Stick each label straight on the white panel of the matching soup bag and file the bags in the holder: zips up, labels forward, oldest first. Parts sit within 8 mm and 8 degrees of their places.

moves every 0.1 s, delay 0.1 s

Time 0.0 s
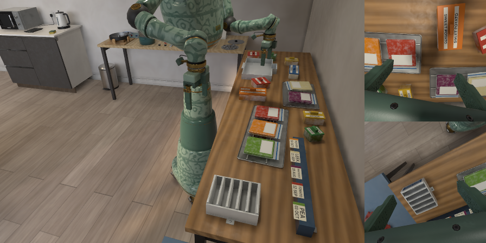C534 R505618457499600500555500584110e453547504 L613637602499600501554500584110e567592655

hold
B500498498
B500494493
B501488487
B501482480
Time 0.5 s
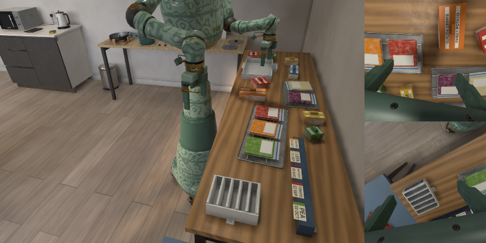C534 R501618456499600500556501583110e449547503 L611638598499600500556500583110e566592652

B501476474
R498501498 B501471468
B501467463
L499499500 B501463459
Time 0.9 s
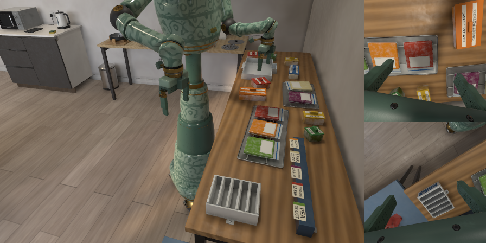C534 R478618447499600500564500577110e432547500 L602638578499600501563500577110e562592636

B501460456
B501458454
B501456452
B501457452
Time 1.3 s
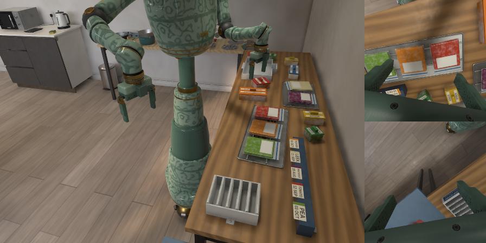C534 R444618438499600500574500567110e405547497 L584637550500600501573500568110e553592614

B500457452
B500458454
B501460456
B501463460
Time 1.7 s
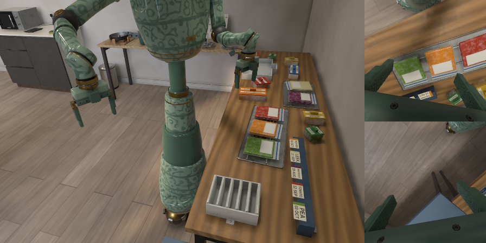C534 R407618434500600500583500556110e378547498 L563637525500600501582500557110e541592593

B501467464
B501472468
B501477475
B501482481
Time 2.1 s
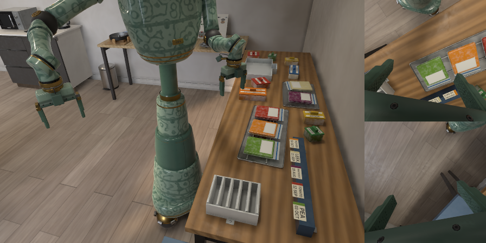C534 R382618434500600501588500547110e359547501 L546637510500600501588499548110e531592579

B501489487
B500495494
hold
hold
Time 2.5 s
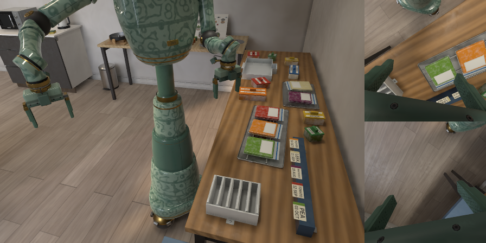C534 R377618435500600501589500545110e355547502 L542637507500600501589500546110e529592576

hold
hold
hold
R504496503501501500500
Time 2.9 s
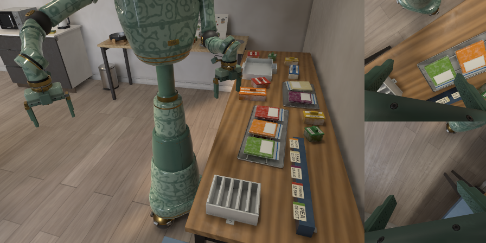C534 R377618435500600501589500545110e355547502 L542637507500600501589500546110e529592576

R510489508503503501500
R518481514505506501500
R524474519506508501500
R528471523508510501500
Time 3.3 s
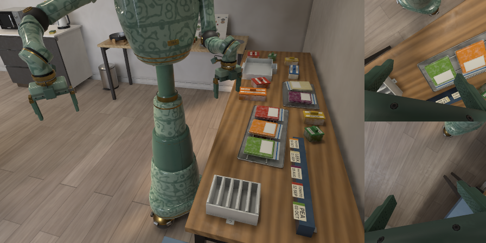C534 R384611441498600506593499538110e353541501 L542637507500600501589500546110e529592576

R530469524509510501500
R531467525509510502500
R531466525509511502500
R532466525510511501500
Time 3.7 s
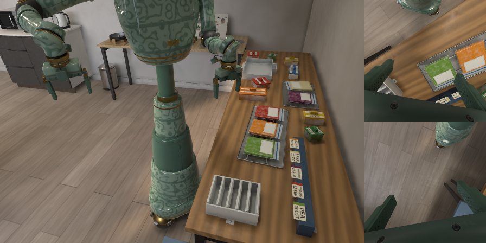C534 R398595453496598520598499520110e353535498 L542637507500600501589500546110e529592576

R532467525510511501500
R529469523509510501500
R527472521508509501500
R520479516506506501500
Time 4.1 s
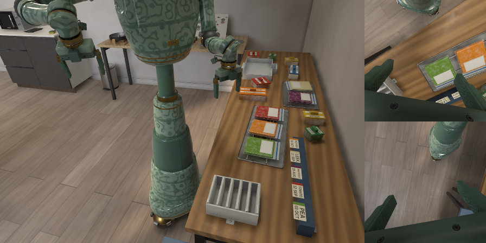C534 R409583462497595531600500507110e356533494 L542637507500600501589500546110e529592576

R513487510504504500500
R507493505
R502497502501501500500
hold
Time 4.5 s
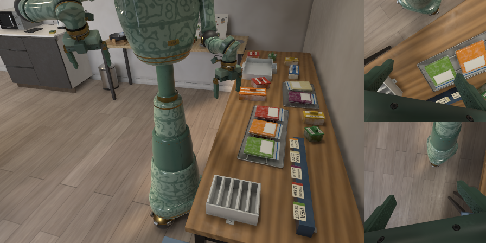C534 R412580465498594534600501504110e357532492 L542637507500600501589500546110e529592576

hold
hold
L502497497499501499500
L507491488497505496500e512497494
L515482477494510492500e524493489
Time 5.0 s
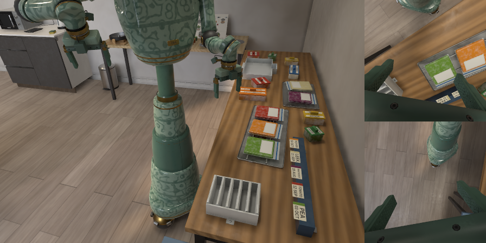C534 R412580465498594534600501504110e357532492 L543636504503600499590498543110e531592575

L522475469493515488500e534489484
L528468463492519485500e544483480
L535464462492521481500e552476479
L542461466494522478500e557467481
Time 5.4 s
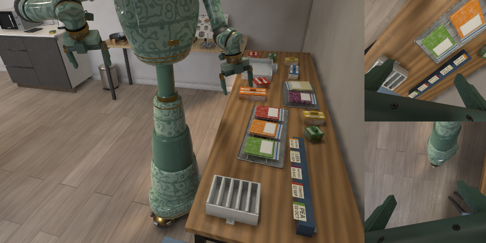C534 R412580465498594534600501504110e357532492 L556622490524596485596479519110e550584568

L550462473497520477500e557460485
L557463481499518477500e556455490
L562466490502515478500e552453496
L565469499504511480500e547452501
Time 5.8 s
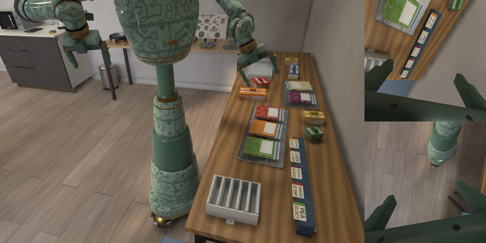C534 R412580465498594534600501503110e357532492 L581607482550583476584447492110e574565564

L563472506505507482500e539456506
L557476510505504485500e530463509
L545482512505502490500e521471509
L530487510503501494500e514480508
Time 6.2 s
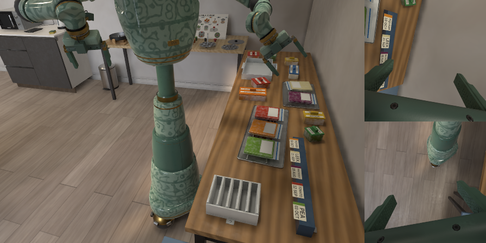C534 R412579465498594534600501504110e357532492 L606597487566572478570431480110e588549569

L516492506502500497500
L504497502501500499500
hold
L499500500
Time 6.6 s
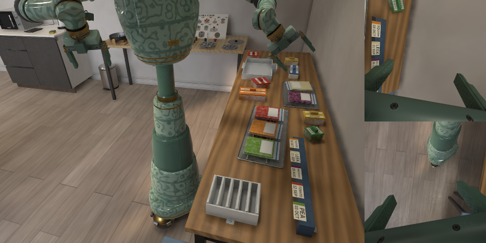C534 R412580465498594534600501504110e357532492 L610595489568571479568429479110e589546570

hold
R500500501 L500501500
R500503501 L500503500
R500507500e500503499 L500507501e498513502
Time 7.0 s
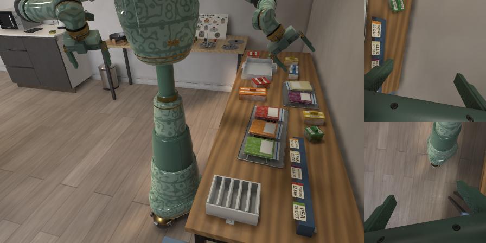C534 R412580465498594534600501503110e357532493 L610595489567571479568430479110e589546570

R500511500e500507499 L499511501e498521503
R500514501e499511499 L499514500e498523502
R500518501e499514499 L500517500e498524501
R500521500e500517499 L501521500e498527501
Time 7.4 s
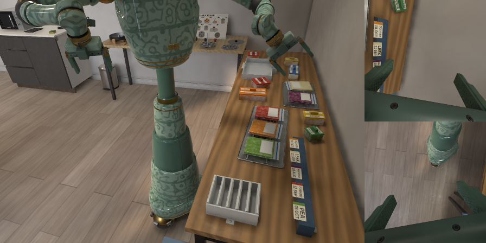C534 R412588465498594534600501504110e357537492 L610603489567571479568430479110e588556570

R500524500e500519500 L500525500e497529502
R500526500e500519500 L500526500e497528502
R500523501e500519500 L500522501e498526501
R500521501e500520500 L500521501e498526501
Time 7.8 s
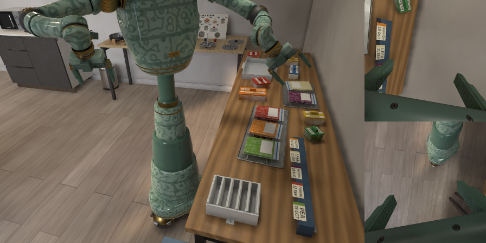C534 R412598465498594534600501504110e357545492 L610613489567571479568430479110e587569571

R500519501e500519500 L499519500e499524501
R500521500e500519500 L500521500e499524501
R499520500e500519500 L500520500e499524501
R499520500e500519500 L500520501e499524501
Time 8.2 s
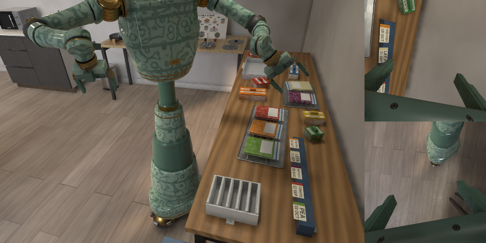C534 R412608465498594534600501503110e357554492 L610623489567571479568430479110e586580571

R500519500e500519500 L500519501e499524501
R500521501e500520499 L500521501e498525501
R500520501e500519500 L500520500e498524500
R500519501e500519499 L500519500e499523500
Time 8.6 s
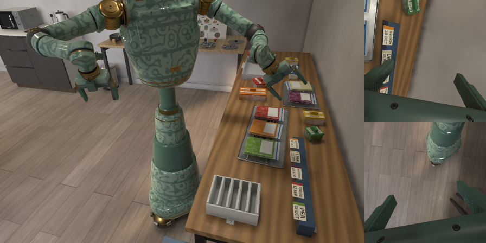C534 R412616465498594534600501504110e356563492 L610631489567571479568429479110e585590571

R500520500e500520499 L500520500e499524500
R500522500e500520499 L500522500e499525500
R500522500e500521499 L499523500e499526501
R500522501e500522499 L499522501e499526501
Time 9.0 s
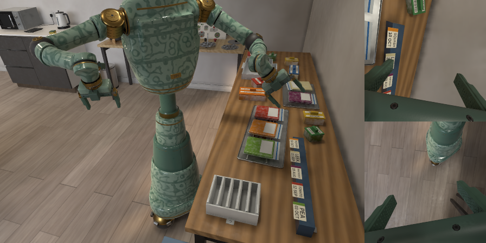C534 R412626465498594534600501504110e356572492 L610641489567571479568430479110e585601571

R500520501e500520499 L500520501e499525501
R500519500e500519499 L501519500e499524500
R500520500e500520499 L500520500e499525500
R500521500e500520499 L500521500e499526500
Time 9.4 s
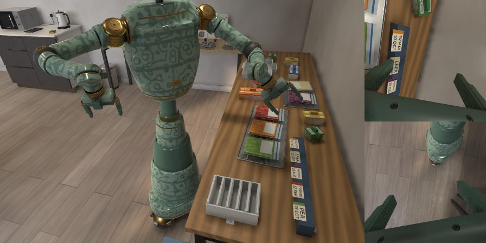C534 R412635465498594534600501504110e356580491 L610650489567571479568429479110e585612571

R500522501501500500500e500520499 L500523501e499526500
R500522501e500520499 L500522501e498526500
R500520500e499519500 L500519500e498525500
R500518500e499518500 L500518500e499524500
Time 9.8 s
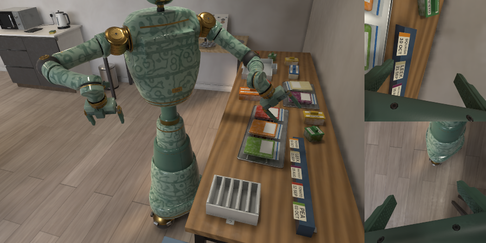C534 R412644465498594535600501504110e356589491 L610659489567571479568429479110e584624571

R500519501e499519500 L500520501e499525500
R500520501e499519500 L500520500e498526500
R500518500e499518500 L500517500e497526500
R499514500e499516500 L499514500e498525500
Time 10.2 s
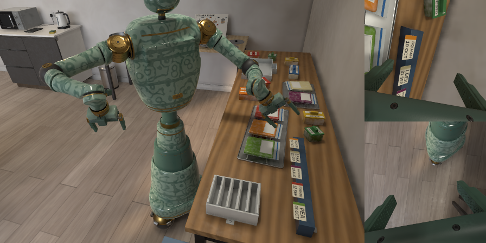C534 R412654465498594535600501504110e356597491 L610669489567571479568430479110e583635571

R499510500e499513500 L499510501e498522499
R500506501e499508500 L500506501e496515500
Le496508500
hold
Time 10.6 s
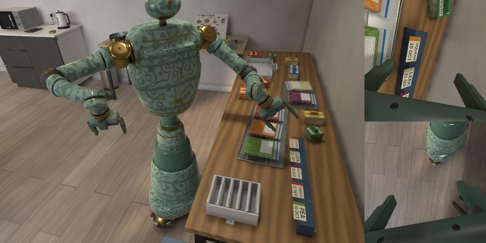C534 R412656465498594535600501504110e356601491 L610671489567571479568429479110e582642571

hold
L500500500
hold
L500501500500500500460
R500500500499500500500 L501505500500500500460
L502511500500500500460
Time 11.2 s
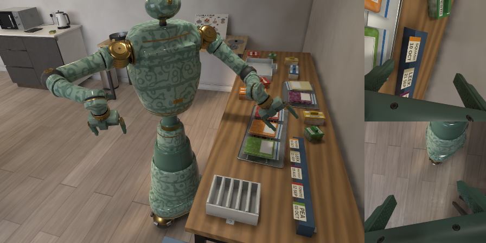C534 R412656465498594535600501504110e356601491 L610671489567571479568429479078e582642571

L504519499500500500474
L506526498
L507529498
L506529498
